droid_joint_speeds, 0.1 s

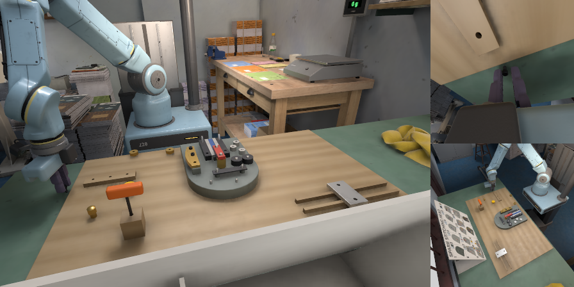R joints 50 41 32 114 -47 41 -85, 475 -210 26, 0 0 -100, 98 -18 0, 15. Torso joints 506. Camera 1021 46 349, -88 19 -44, 23 97 -4

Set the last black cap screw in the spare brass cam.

[0.00, 0.00, 0.00, 0.00, 0.00, 0.00, 0.00, 0.80, 0.000]
